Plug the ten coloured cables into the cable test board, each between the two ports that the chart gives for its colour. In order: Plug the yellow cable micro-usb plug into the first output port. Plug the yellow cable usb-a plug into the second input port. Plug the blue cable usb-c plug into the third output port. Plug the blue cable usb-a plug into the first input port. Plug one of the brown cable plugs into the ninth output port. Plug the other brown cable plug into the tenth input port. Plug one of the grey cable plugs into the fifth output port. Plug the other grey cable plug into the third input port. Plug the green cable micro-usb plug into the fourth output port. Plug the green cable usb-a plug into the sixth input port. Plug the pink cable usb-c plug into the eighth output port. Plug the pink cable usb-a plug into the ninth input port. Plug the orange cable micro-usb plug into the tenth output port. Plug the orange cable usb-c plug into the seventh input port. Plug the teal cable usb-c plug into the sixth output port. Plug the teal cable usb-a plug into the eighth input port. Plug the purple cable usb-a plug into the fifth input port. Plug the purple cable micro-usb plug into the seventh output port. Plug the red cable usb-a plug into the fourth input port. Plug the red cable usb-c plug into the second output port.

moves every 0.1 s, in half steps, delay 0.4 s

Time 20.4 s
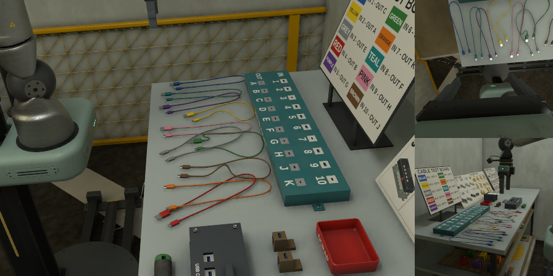C533 R457598550500600500508500400110e382522503

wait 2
R500502500e502492501
Re504482502
Re505476503
Re507472504
Re507466504
Re509462504
Re511460505
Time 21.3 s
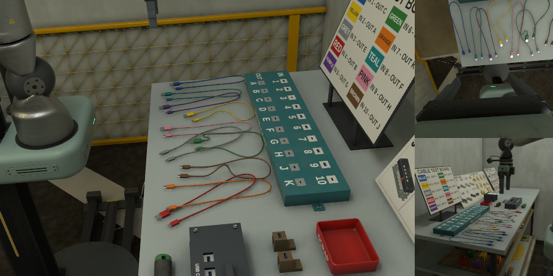C533 R457599550500600500508500400110e382519503

Re513460506
Re512462508
R500500500e510466507
Re509472504
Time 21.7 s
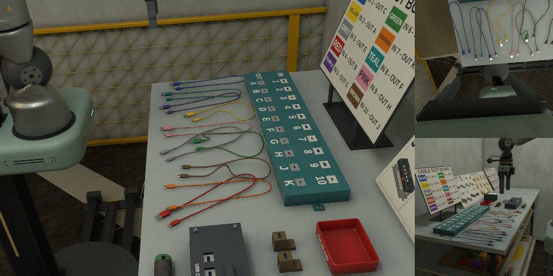C533 R457598550500600500508500400110e384511504

Re507478504
R500498500
Re502492501
hold
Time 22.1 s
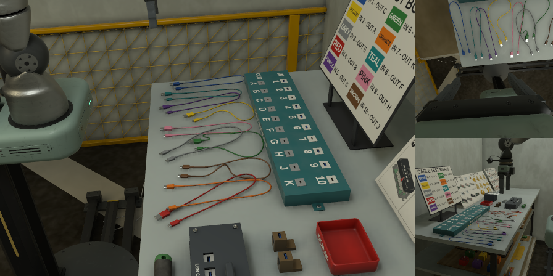C533 R457599550500600500508500400110e387504506

hold
hold
hold
R508500488500500500460
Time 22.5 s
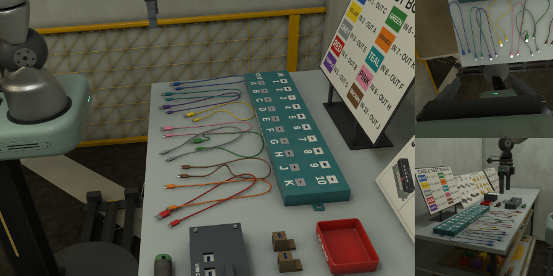C533 R457598550500600500508500400110e388501506

R520502477500500500460
R537504456500500500460
R553506437500500500460
R566508419
R576510408
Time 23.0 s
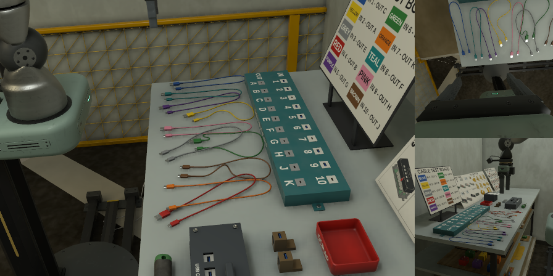C533 R458599548500600500508500400074e388502506

R581512404
R581510404
R581510404
R577510406
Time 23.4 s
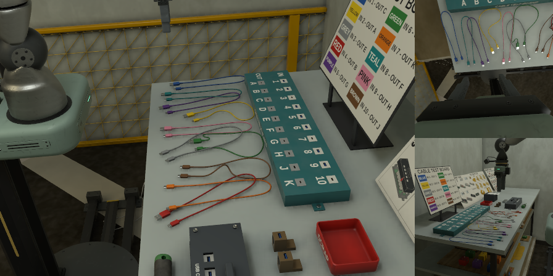C533 R471600533500600500508500400040e395502506

R570510416
R559508429
R541504449
R527502468
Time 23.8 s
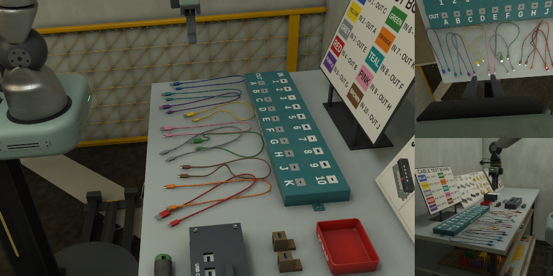C533 R489602512500600500508500400030e409505506

R512502486
hold
R500500500
hold
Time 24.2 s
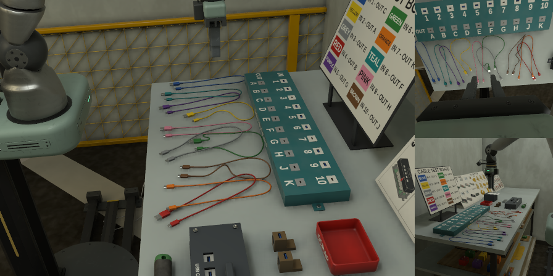C533 R500604498500600500508500400030e418508504

hold
hold
R497512505498498504495
R497526512496496509500
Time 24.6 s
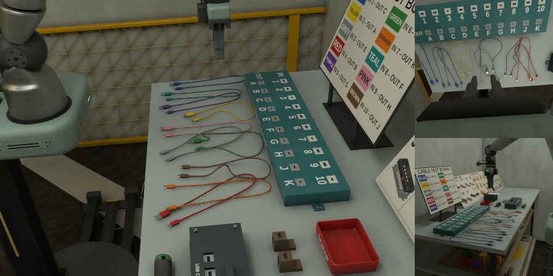C533 R501604497500600500508500400030e419509504

R494550522493492519500
R490570529489488526500
R489586537487486531500e577546538
R488594543487486536500
R487600545488486539500
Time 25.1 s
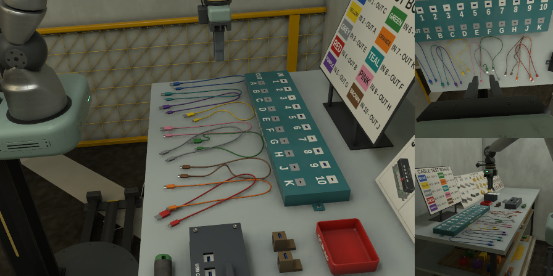C533 R500610500493600497511498401025e424511506

R486598542490484539500
R484592546490484542500
R486582551489484546500
R487566549491486545500
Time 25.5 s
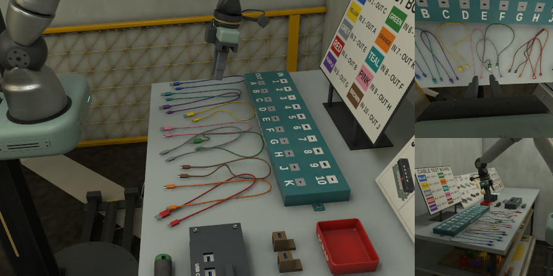C533 R498627507471595487522493403025e442524514

R487550545493488541500
R491532531494490530500
R494520522497494521500
R497508512499498511500
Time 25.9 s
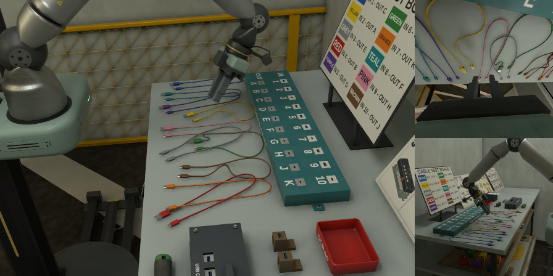C533 R494648519441576473537496407025e460546524

hold
hold
hold
hold
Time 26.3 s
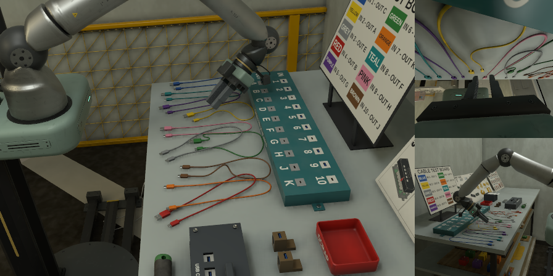C533 R493653524430564468542500409025e465558528

R489504495499500502497
R476510490497500505500
R463518484496500509500
R458524482495500511500
R467526486496500507500
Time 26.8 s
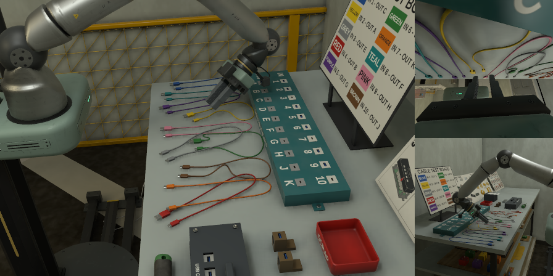C533 R492653524430564468542500409022e465558528

R481524493498500504500
R493516496
R500510500
R502506501
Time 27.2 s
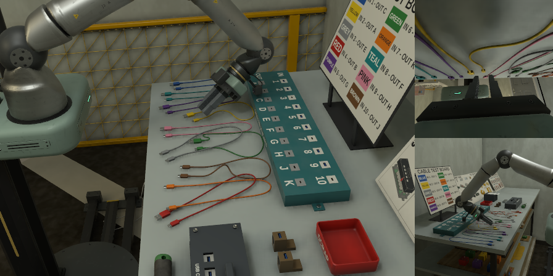C533 R484658521426558466542500409022e466559528

hold
hold
R500500500500500500478
hold
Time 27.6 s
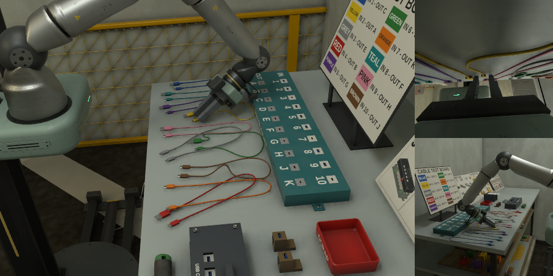C533 R483661520426557466542500409022e467561528

hold
hold
hold
hold
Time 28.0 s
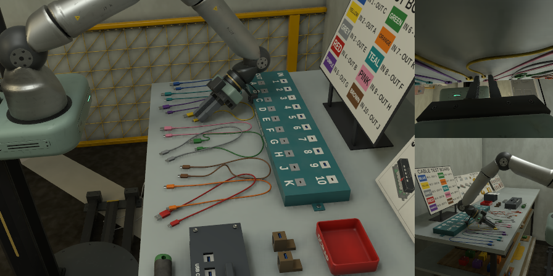C533 R483661520426557466542500409009e467561528

R500490500
R500478500
R505460504501500494500
R513440509502500487500
R527424518503502477500
R539418526502502468500
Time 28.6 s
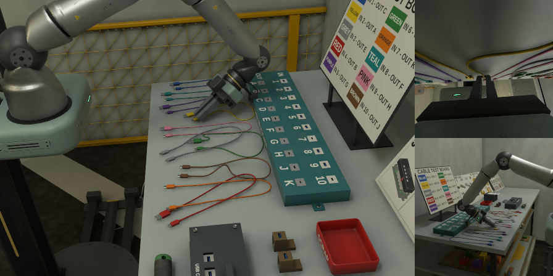C533 R483658520426558466542500409009e466559528

R547420532504502460500
R552430534505502453500
R559454538505504445500
R567476544509506436500
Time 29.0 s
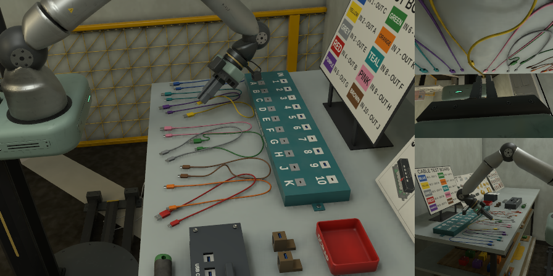C533 R489643524436570468540494409009e458545528

R575492548512508430500
R577500547513508428500
R578504549513508428500
R578506549515506429500
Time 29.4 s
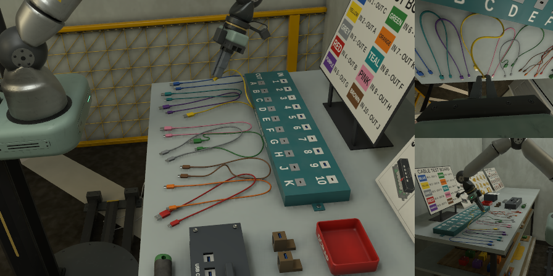C533 R504632534475593474531483406009e446531528

R573516547515506438500
R567530546513504451500
R555546543510502465500
R539554539506502478500
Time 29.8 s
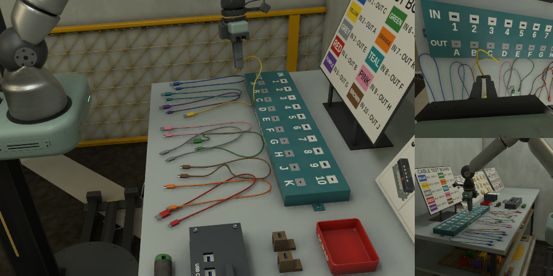C533 R521633545525596485515481403009e437524532

R523552531502502487500
R508546529
R501534525
R498522521
